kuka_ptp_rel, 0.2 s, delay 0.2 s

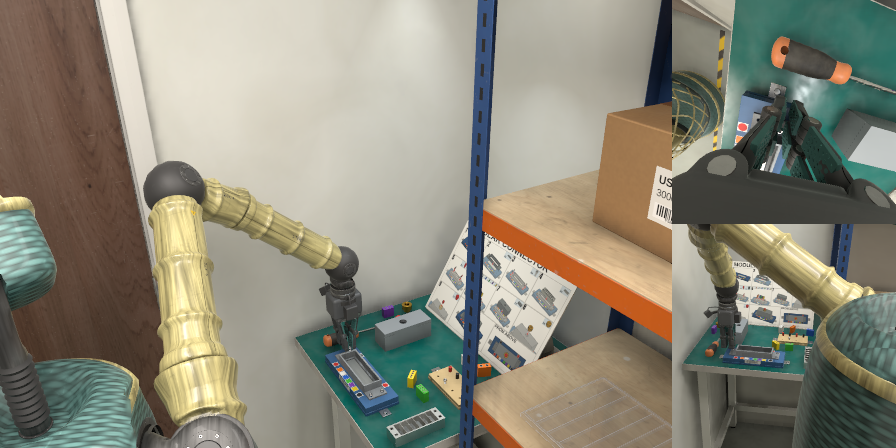R joints 125 -11 -43 105 57 -49 94, 688 -477 55, 0 0 -100, 34 -94 1, 8. Torso joints 562. Camera -611 -378 1009, 90 -6 -43, -10 -99 -6

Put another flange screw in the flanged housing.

PTP_REL {A1 0.17, A2 0.06, A3 0.04, A4 0.33, A5 0.05, A6 0.20, A7 -0.27}
GRIP(0.0)
